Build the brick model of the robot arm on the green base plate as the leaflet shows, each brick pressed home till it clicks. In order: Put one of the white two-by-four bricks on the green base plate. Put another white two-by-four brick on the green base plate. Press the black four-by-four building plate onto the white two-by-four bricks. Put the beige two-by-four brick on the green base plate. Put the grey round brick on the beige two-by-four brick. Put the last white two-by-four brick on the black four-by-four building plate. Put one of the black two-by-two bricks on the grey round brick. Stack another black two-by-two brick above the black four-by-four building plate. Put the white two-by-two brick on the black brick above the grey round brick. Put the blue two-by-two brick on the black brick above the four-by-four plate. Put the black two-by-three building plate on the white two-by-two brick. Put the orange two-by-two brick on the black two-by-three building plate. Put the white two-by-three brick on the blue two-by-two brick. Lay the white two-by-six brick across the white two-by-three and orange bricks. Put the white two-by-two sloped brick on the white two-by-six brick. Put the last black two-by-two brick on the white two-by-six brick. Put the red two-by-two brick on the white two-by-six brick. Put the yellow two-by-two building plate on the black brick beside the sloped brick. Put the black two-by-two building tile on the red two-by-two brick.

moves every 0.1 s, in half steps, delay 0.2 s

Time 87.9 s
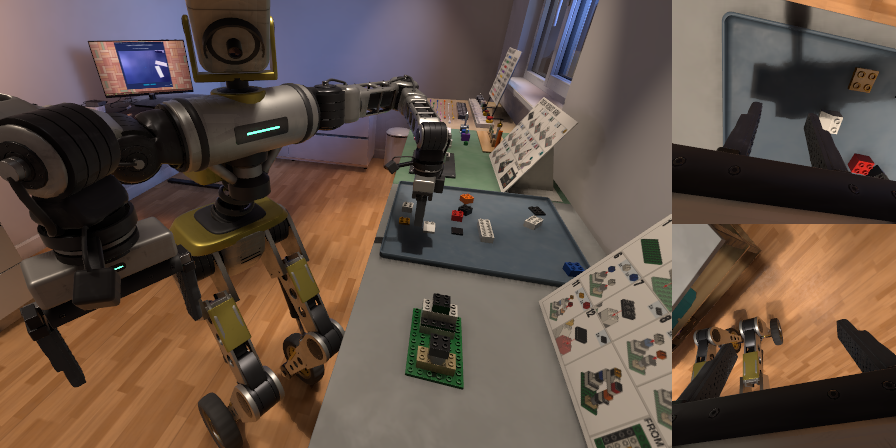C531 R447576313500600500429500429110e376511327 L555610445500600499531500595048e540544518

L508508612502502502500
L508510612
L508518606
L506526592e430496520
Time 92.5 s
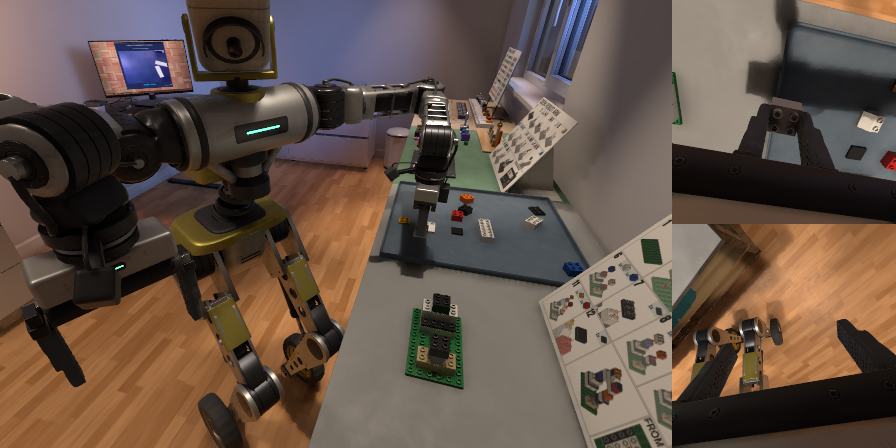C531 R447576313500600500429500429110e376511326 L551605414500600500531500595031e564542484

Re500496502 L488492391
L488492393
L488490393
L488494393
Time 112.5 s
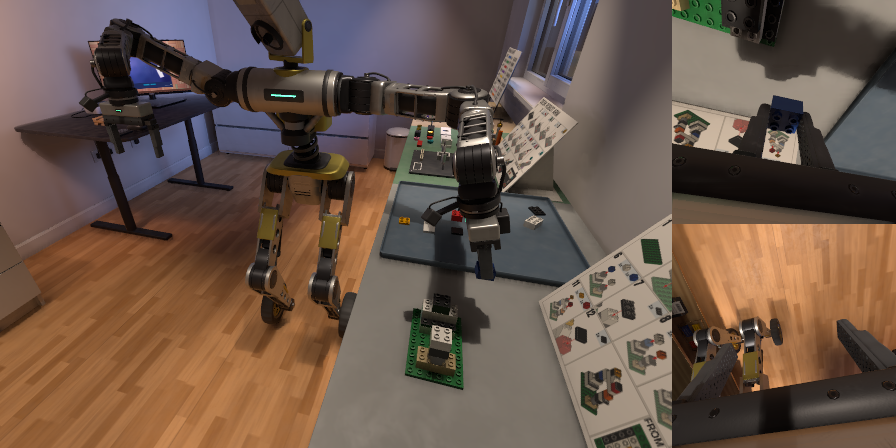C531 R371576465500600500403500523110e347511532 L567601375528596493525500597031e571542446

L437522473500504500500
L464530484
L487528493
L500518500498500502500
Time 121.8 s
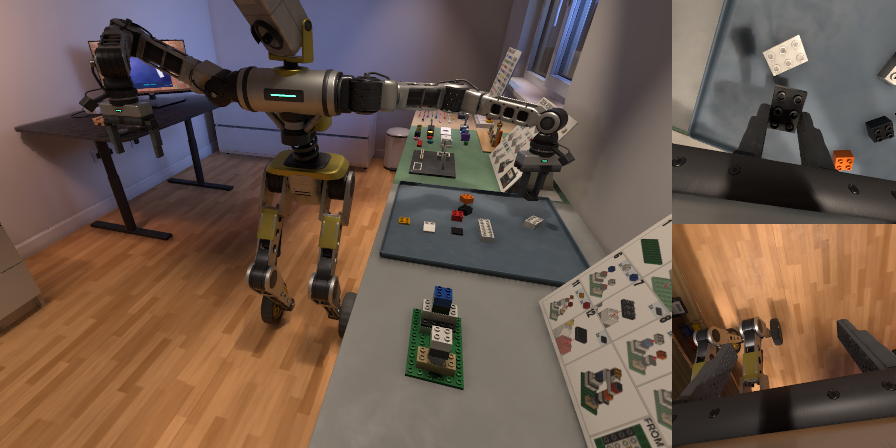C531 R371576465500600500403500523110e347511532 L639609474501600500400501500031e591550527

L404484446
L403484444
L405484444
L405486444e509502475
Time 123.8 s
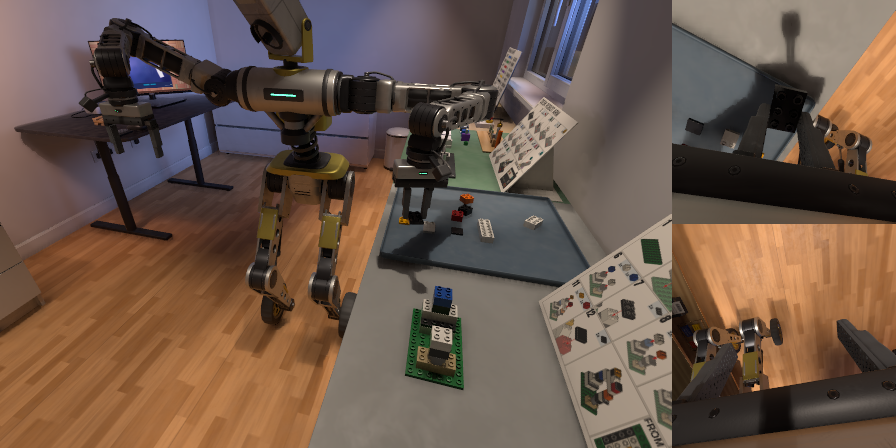C531 R371576465500600500403500523110e346511532 L545597418500600500400500500031e591543474

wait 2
L500500500
B501500500
B505500500
B513500500
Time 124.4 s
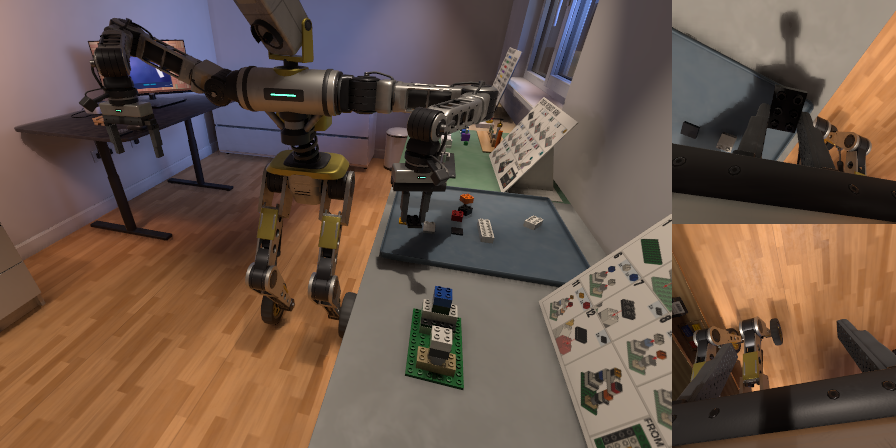C531 R371576465500600500403500523110e346511532 L545598418500600500400500500031e591543474

B523500500
B533500500
B542500501
B549500501
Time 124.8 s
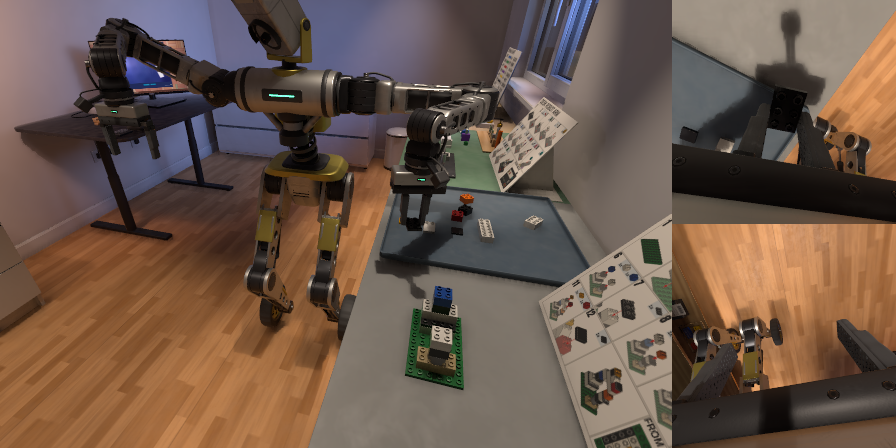C531 R370576459500600500403500523110e344511523 L543598412500600500400500500031e589543465

B556500501
B561500500
B565500500
B567500501
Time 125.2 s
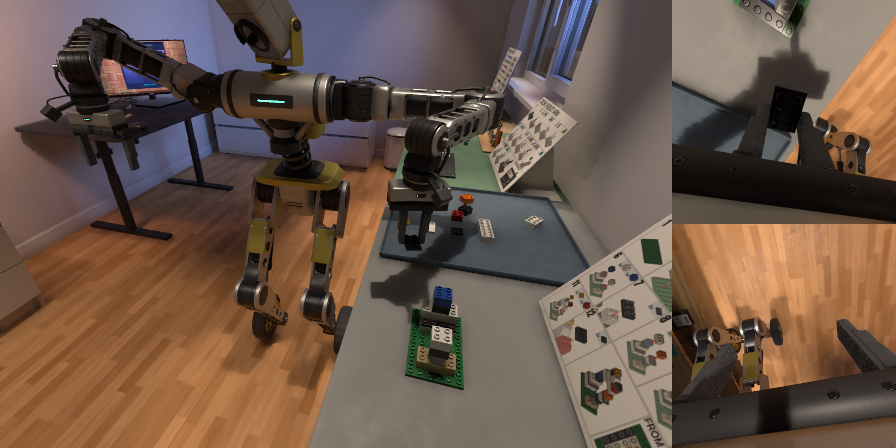C531 R365576437500600500403500523110e339511500 L538598390500600500400500500031e583543443

B569500501
B569500501
B568500501
B566500501
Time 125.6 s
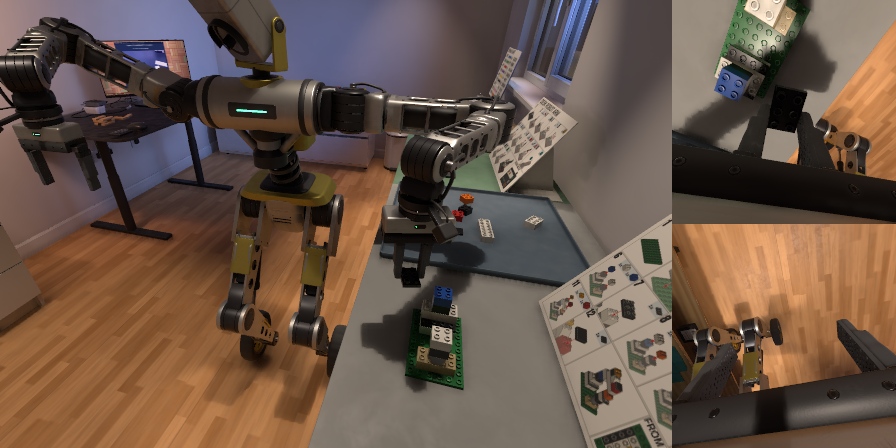C531 R358576408500600500403500523110e332511471 L532598362500600500400500500031e576543414

B562500500
B556500500
B549500501
B542500501
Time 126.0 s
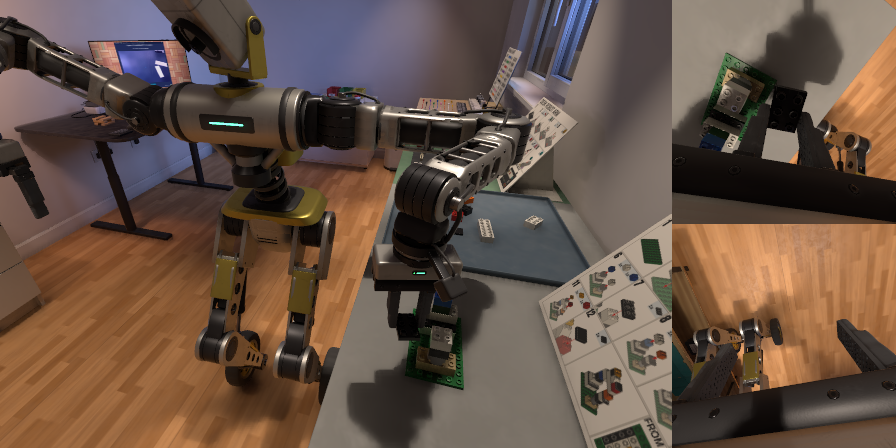C531 R351576380500600500403500523110e326511445 L525598334500600500400500500031e570543388

B534500500
B525500500
B516500500
B507500501
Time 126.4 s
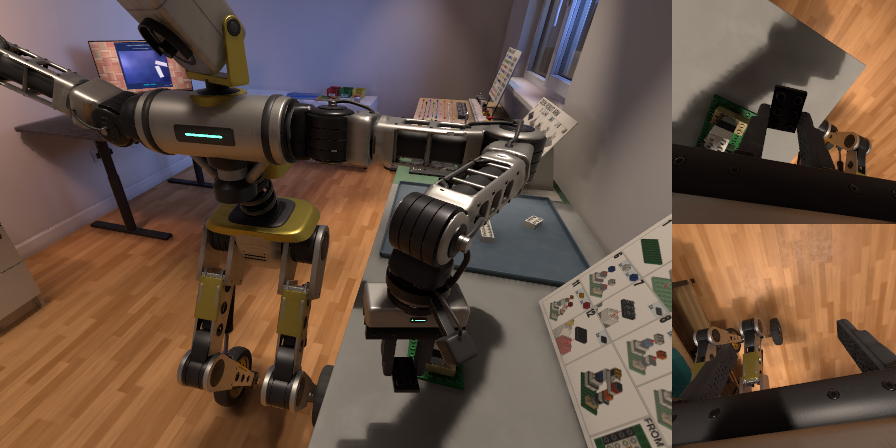C531 R348576363500600500403500523110e322511429 L521598318500600500400500500031e567543373

B501500505
B499500513
B499500523
L502500500 B500500533
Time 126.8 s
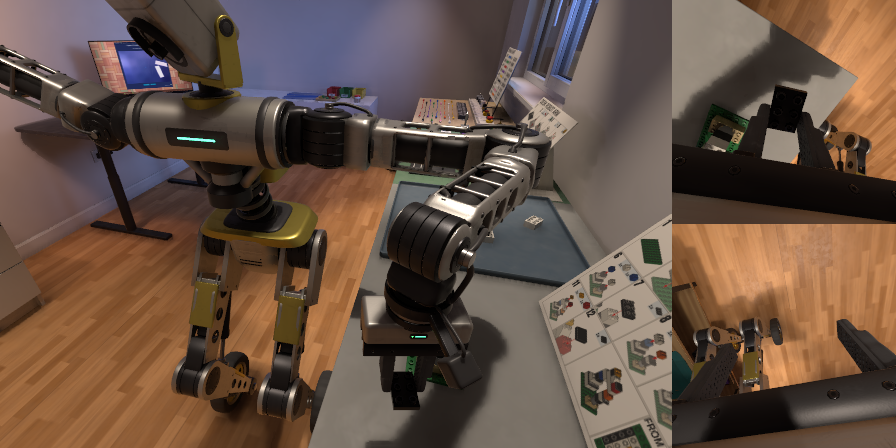C531 R348576360500600500402500522110e322511426 L522598316500600500400500499031e567543374

R502500498 B501500542
B501500550
B500500557
L500500502 B500500564
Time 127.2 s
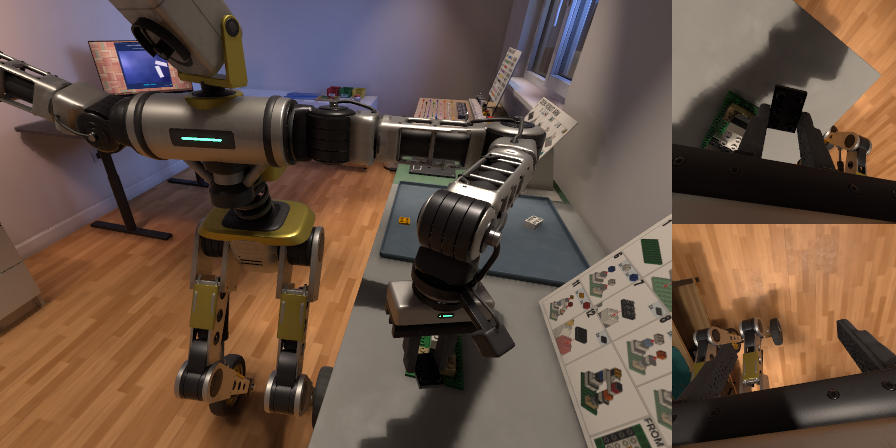C531 R355576350500600500401500511110e323510410 L533598325500600500401500488031e572543389

B500500569
B500500574
B500500578
B500500580
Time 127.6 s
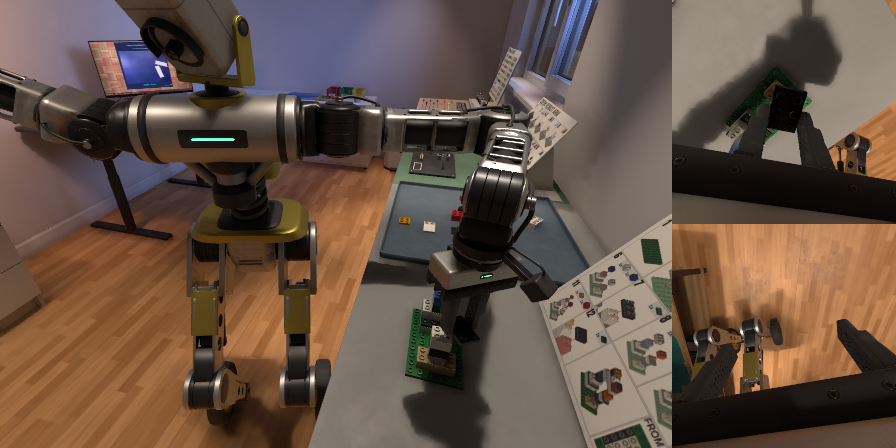C531 R371576333500600500400500491110e328510386 L551598344500600500405500469031e577543416

R502500500 B500500581
B500500581
L502500502 B500500580
B500500578
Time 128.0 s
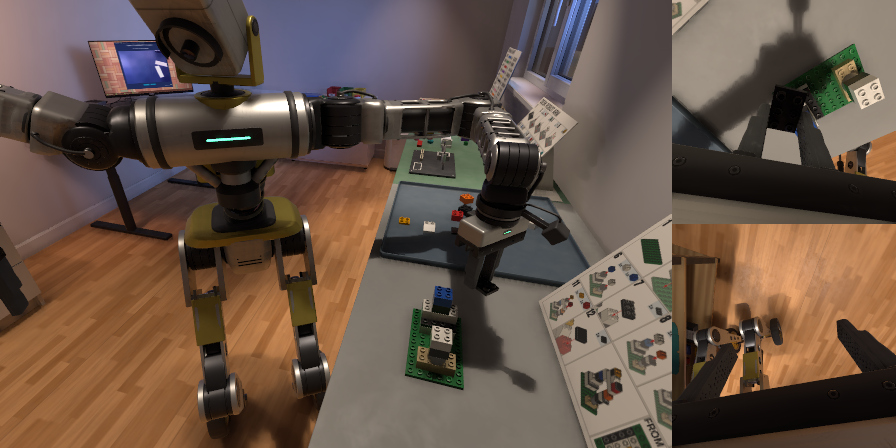C531 R395576318500600500405500468110e341510358 L567598372500600500415500447031e575543448

L500500500 B500500574
B500500569
B500500564
R498500500 B500500558
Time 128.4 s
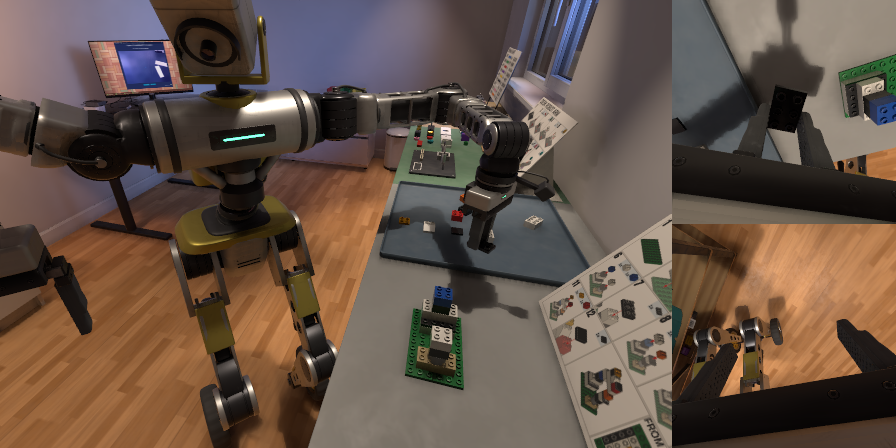C531 R421576310500600500415500447110e358510336 L575598401500600500430500429031e566543476

B500500550
L500500498 B500500541
B500500532
L500500498 B500500524
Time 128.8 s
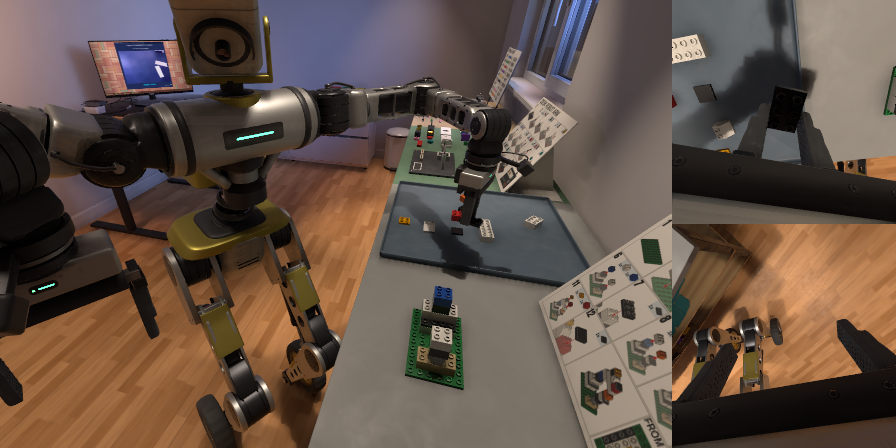C531 R440576307500600500425500434110e372510324 L577598423500600500443500418031e556543494

B500500514
R498500498 L500500498
hold
hold
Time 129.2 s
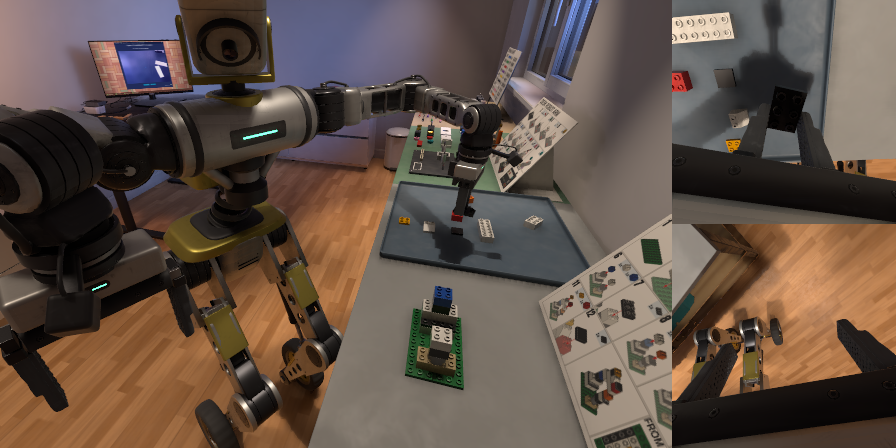C531 R447576307500600500430500429110e377510320 L577598431500600500448500415031e553543499

hold
L494484487500508500500
L489468469500518500500
L478474444500526500500
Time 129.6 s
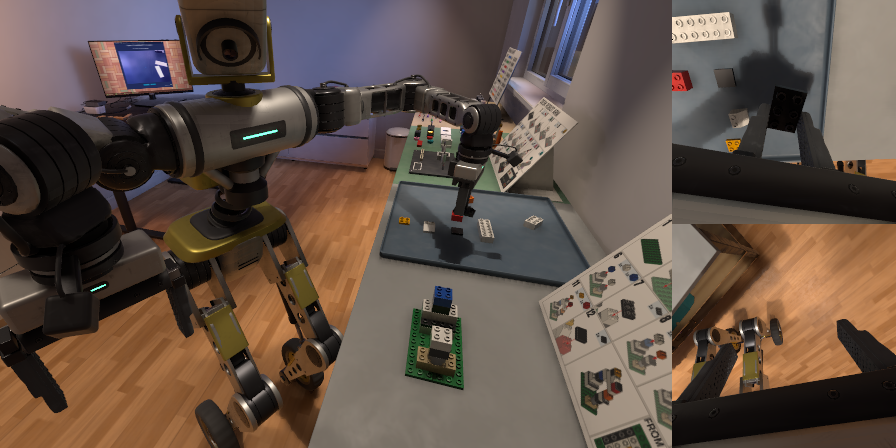C531 R446576307500600500429500429110e376511320 L577598430500600500447500415031e554543498

L470490425500532500500
L467500415500536500500
L466504413500536500500
L466506413500536500500
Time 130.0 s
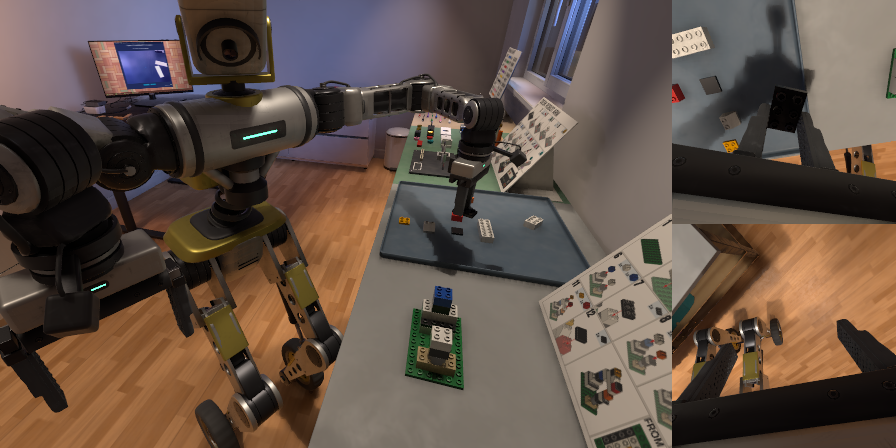C531 R446576307500600500429500429110e376511320 L572593417500600500431500428031e561541486

L466506413500536500500e525490419
L466504413498538500500
L468502413498536500500
L466504413500536500500
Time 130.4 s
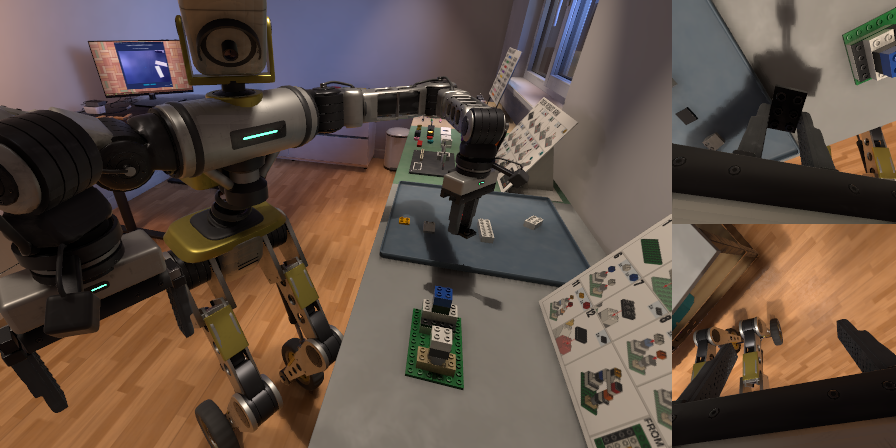C531 R446576307500600500429500429110e376512321 L564595398500600501414500450031e567540468

L466506413500536500500
L466506413498536500500
L466506413498536500500
L466506413500536500500
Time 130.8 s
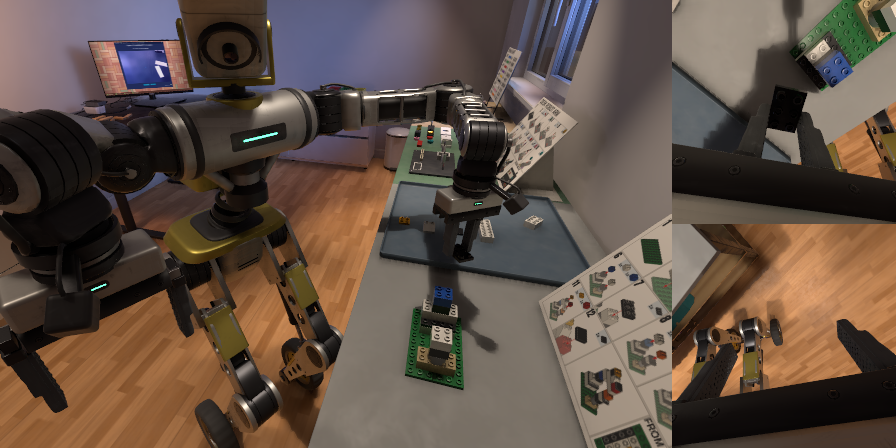C531 R446576307500600500429500429110e376511321 L557595379500600501403500475031e568540448

L466506413500536500500e480496414
L467506415498538500500
L469508417498536498500
L471520423498534498500
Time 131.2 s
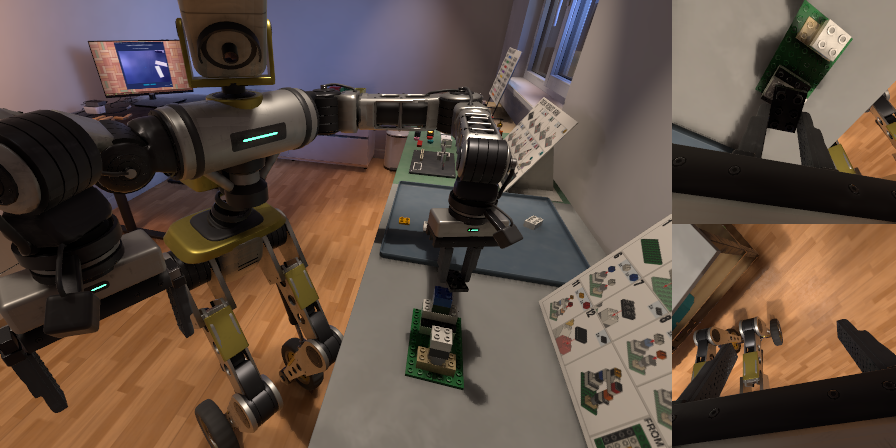C531 R446575307500600500429500429110e376510320 L550596360499600501400499502031e564540428

L475532434500530500500
L486536463500520500500
L496532486
L500518498
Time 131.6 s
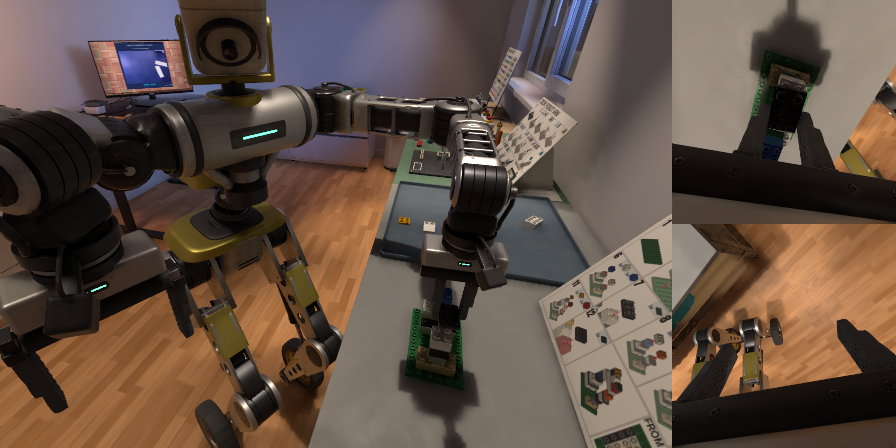C531 R446576307500600500429500429110e376511320 L544602345500600501403499526031e558544415

L500506500
hold
hold
hold
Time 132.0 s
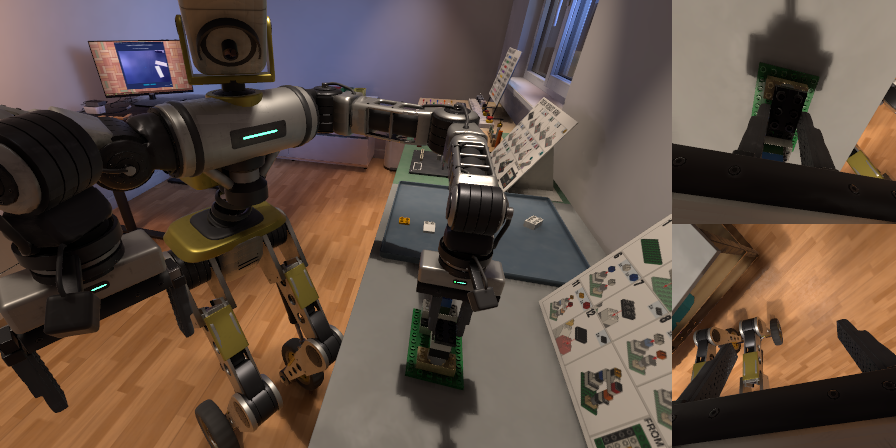C531 R446576307500600500429500429110e376511320 L544605344500600500404500527031e557545415

hold
L500500502
hold
hold
L498500500
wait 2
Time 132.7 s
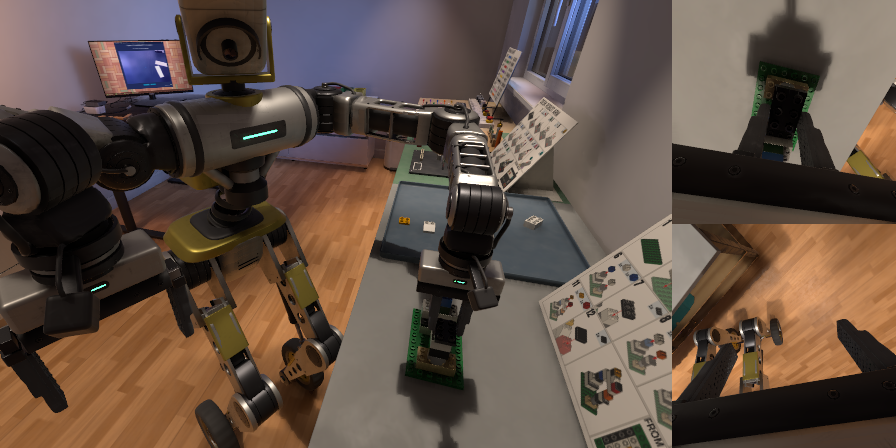C531 R446576307500600500429500429110e376511320 L544605345500600500404500527031e558545415

L498502500
L496506500500502500500
L496508500
L498506500
L500506500
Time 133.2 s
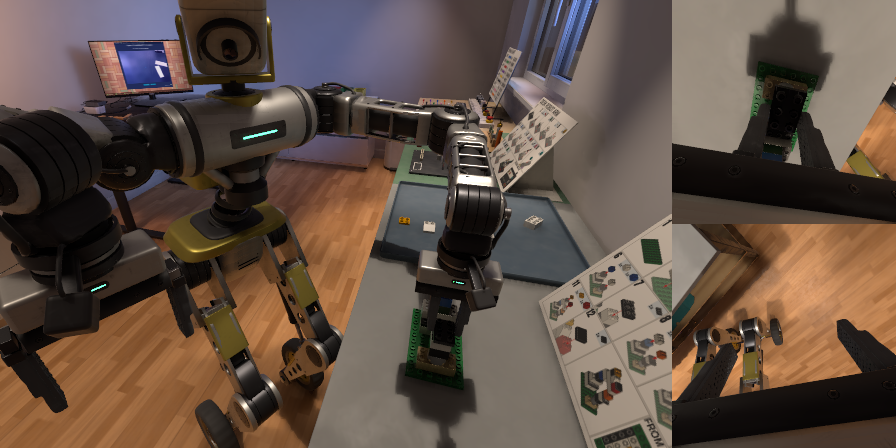C531 R446576307500600500429500429110e376511320 L544606345500600500404500528031e558546415

L502508500
L502512500
L500514500
L500518500
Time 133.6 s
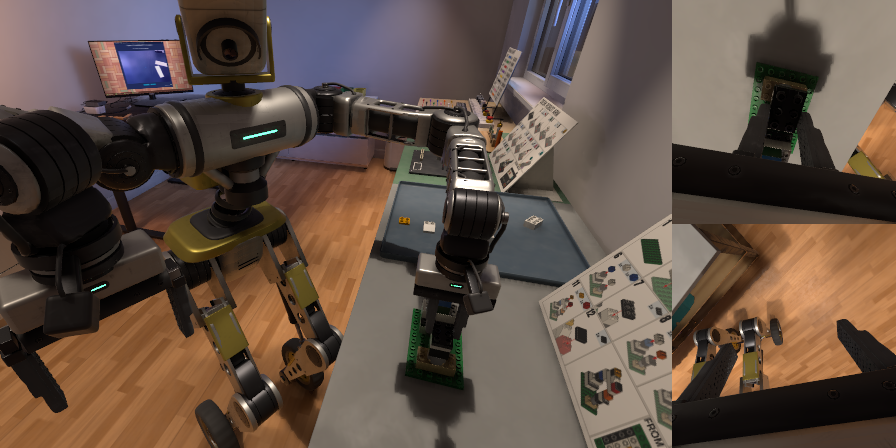C531 R446576307500600500429500429110e376511320 L544607345500600500404500528031e558546415

L500522502
hold
hold
hold
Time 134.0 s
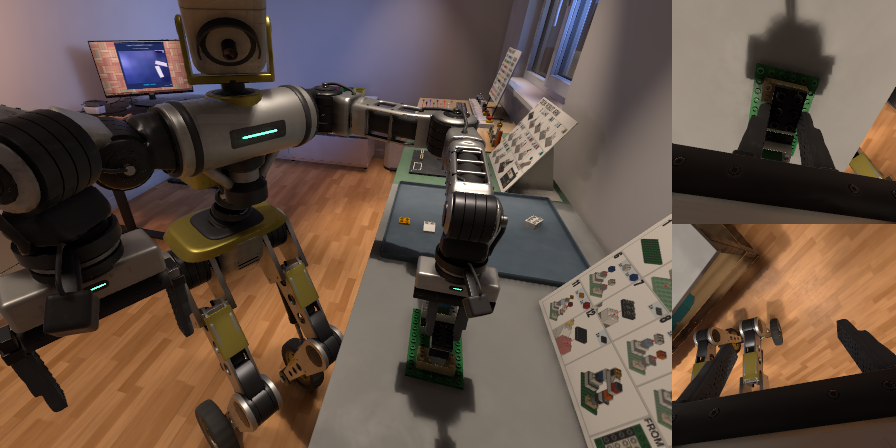C531 R446576307500600500429500429110e376511320 L544608345500600500404500528031e557547415

L500508502
L500502502
L500500502
L500500500500500500514
L500500500500500500512
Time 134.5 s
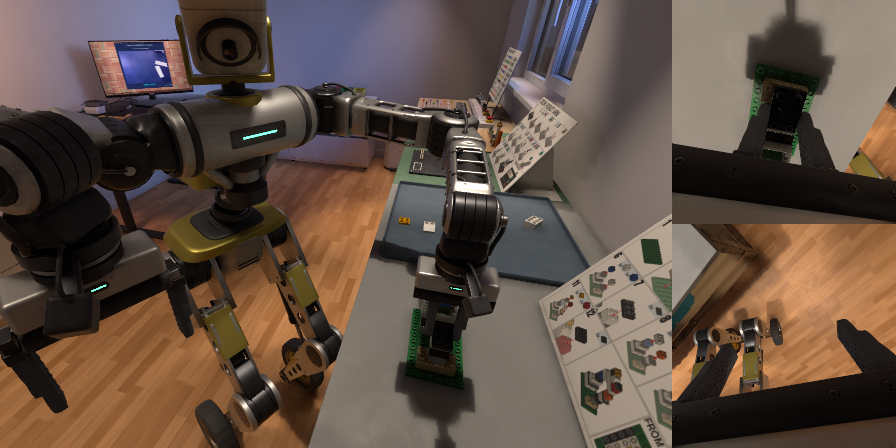C531 R446576307500600500429500429110e376511320 L544608345500600500404500528031e558547415

hold
hold
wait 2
L501476506500498500500e505480506
L506456515
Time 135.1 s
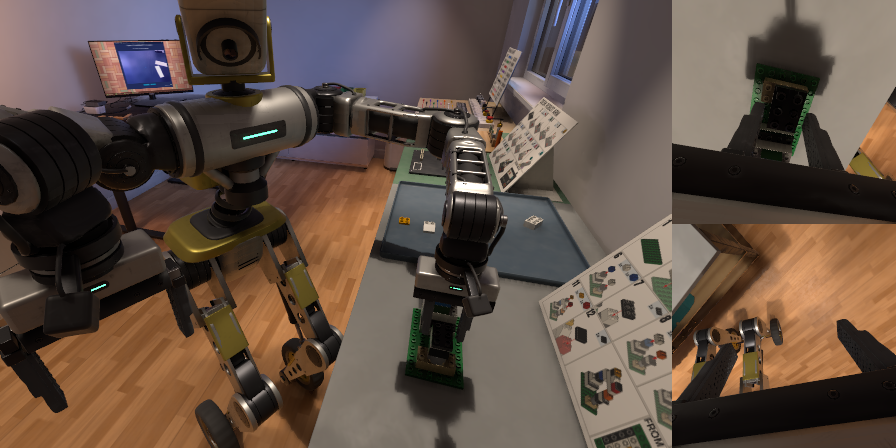C531 R446576307500600500429500429110e376511320 L544608345500600500404500528043e558547415

L521458544500494500500
L532476575500492502505
L543492596500490500500
L545502602500490500500
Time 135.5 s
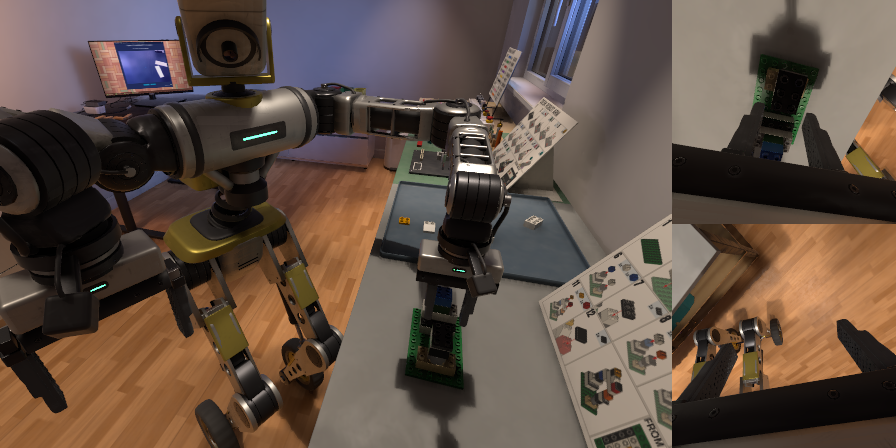C531 R446576306500600500429500429110e376511321 L546601351500600500403500525045e562542425

L546506604502490500500e526500608
L544508606502488502500e518498607
L544508606500488502500e506496608
L546510604500490500500e500504609
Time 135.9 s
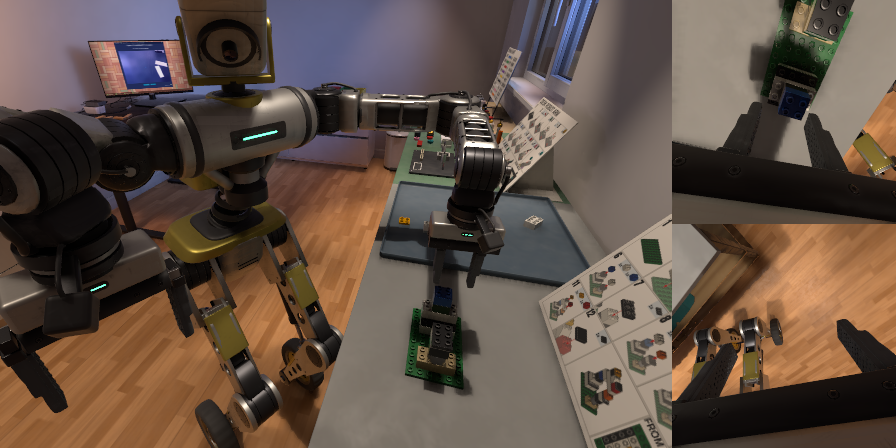C531 R446576307500600500429500429110e376510320 L556601373500600500402501518048e568542448

L546508604502490500500e489504606
L546508604502490500500
L546508604500490500500
L546510604500490500500
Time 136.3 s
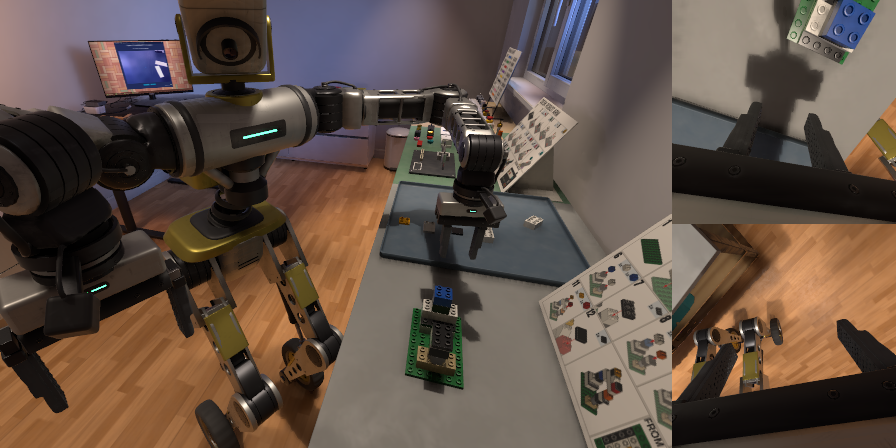C531 R446576307500600500429500429110e376511320 L565603396500600500400500510048e566543471

L544510604502488500500
L544512604502488500500
L546512604502490500500
L546510604500490500500
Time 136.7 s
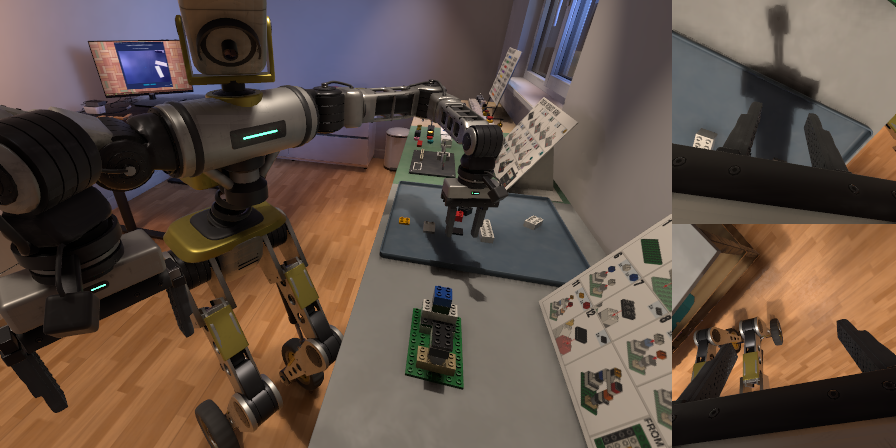C531 R446576307500600500429500429110e376511320 L575605419500600500400500501048e558544491

L546510604500490500500
L546510606500488500500
L546510604502488500500
L544510604502490500500
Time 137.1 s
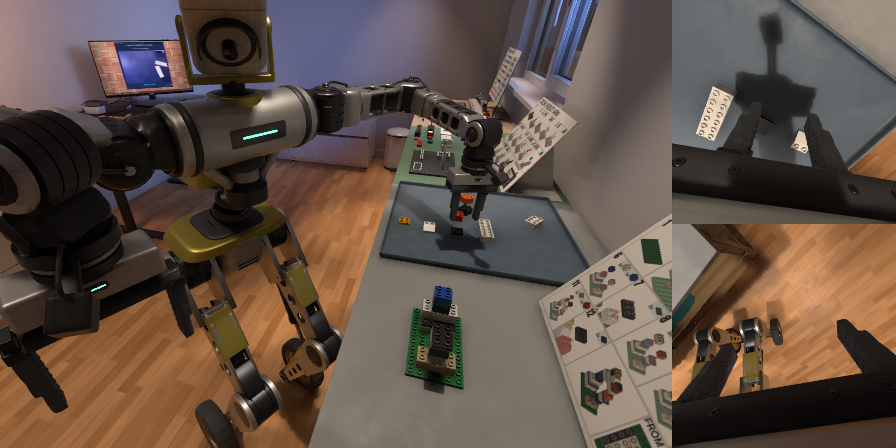C531 R446576307500600500429500429110e376511320 L584607441500600499400500494048e547544505

L544510604500490500500e465504532
L546510604500488500500e471504525
Re500502498 L546510604500488500500e478504519
L546510604502490500500
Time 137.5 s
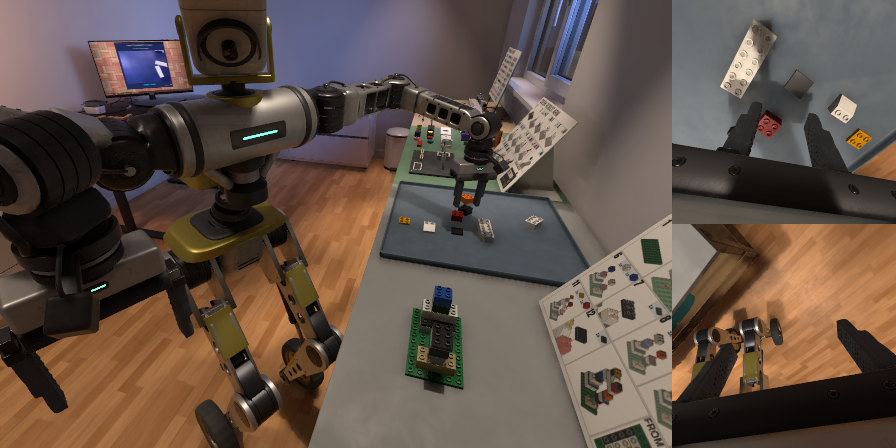C531 R446576307500600500429500429110e376511321 L594609464500600499401500486048e540544512

L546512604502490498500
L544514604502490498500
L541520598500490500500
L537528582500490500500
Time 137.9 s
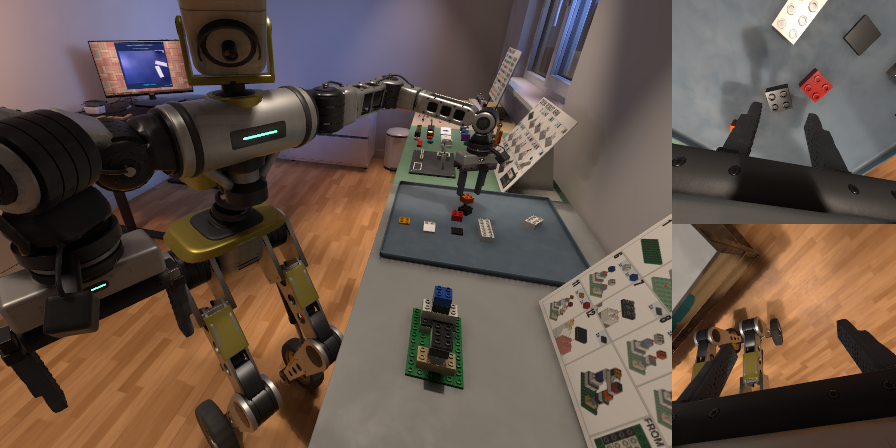C531 R446576307500600500429500429110e376511320 L603612487500600500403500478048e538544514

L524532554
L511530523502496498500
L503520506
hold
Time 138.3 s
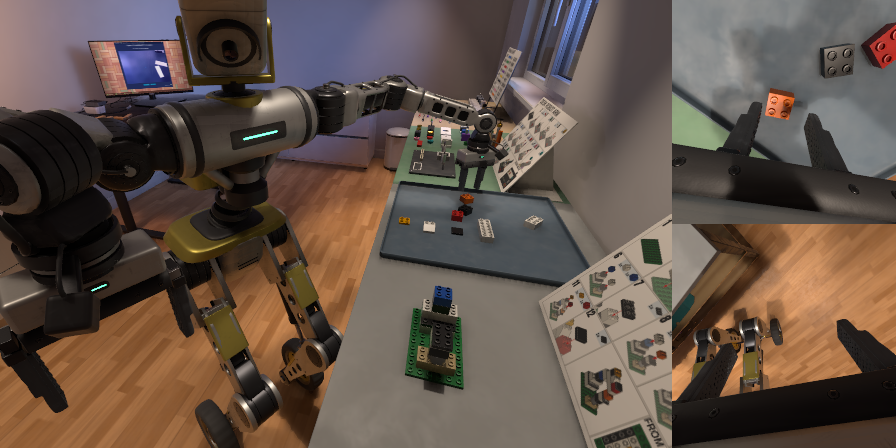C531 R446576307500600500429500429110e376511320 L610618502500600499404500472048e541544511

hold
hold
hold
hold
L502500498
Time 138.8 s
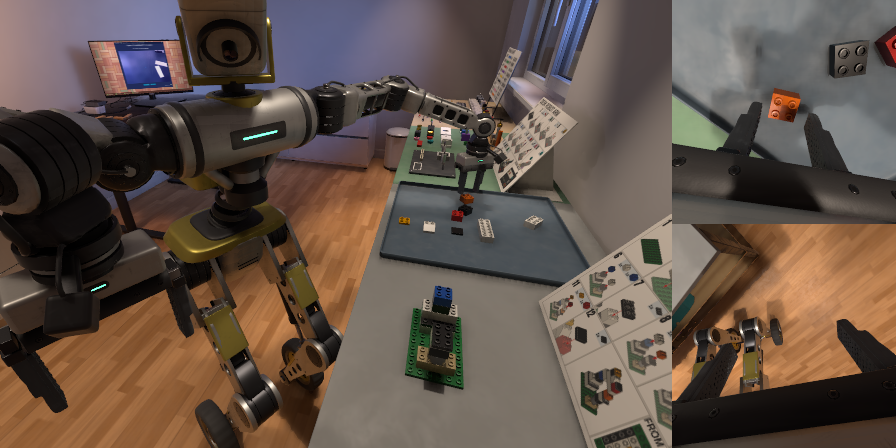C531 R446576307500600500429500429110e376511320 L610619502500600500404500471048e541544511

hold
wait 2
L500518500
L500534500500502500500
L500534500
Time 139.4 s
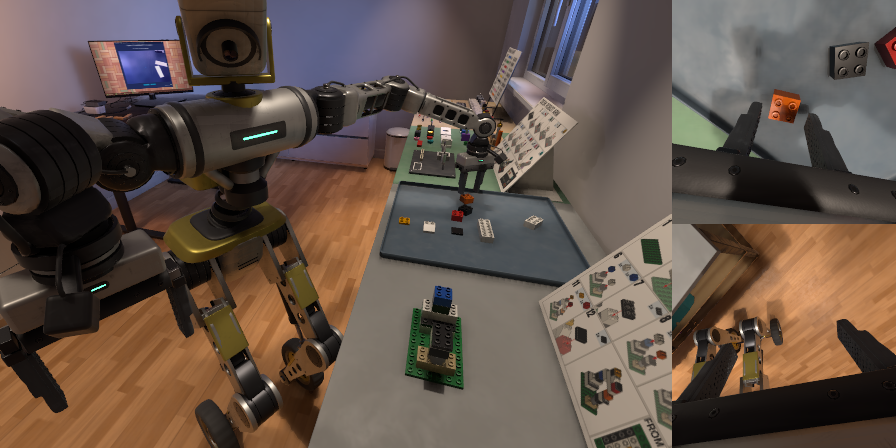C531 R446576307500600500429500429110e376511320 L610620502500600500404500471048e542544511

L500522502
hold
L500502498
hold
